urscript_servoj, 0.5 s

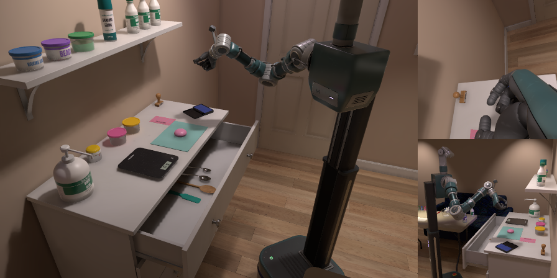R joints -15 54 45 118 17 -104 150, 365 -630 1258, 74 -47 -49, -67 -59 -45, 8, tips 17 30 106, 18 63 107, 6 44 74, -10 41 66, -21 39 59. Torso joints 894. Camera 909 805 1727, -34 -79 -51, -92 40 0
servoj([-0.2645, 0.9483, 0.7784, 2.0590, 0.2932, -1.8217, 2.6101])
rq_move(233)
set_thumb([0.017, 0.030, 0.106])
set_index([0.018, 0.063, 0.107])
set_middle([0.006, 0.044, 0.074])
set_ring([-0.010, 0.041, 0.066])
set_little([-0.021, 0.039, 0.059])
set_torso([0.894])

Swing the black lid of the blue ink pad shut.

servoj([-0.2127, 0.9547, 0.6599, 1.9073, 0.2930, -1.8359, 2.6821])
rq_move(228)
set_thumb([0.017, 0.028, 0.106])
set_index([0.017, 0.065, 0.107])
set_middle([0.006, 0.044, 0.075])
set_little([-0.021, 0.039, 0.060])
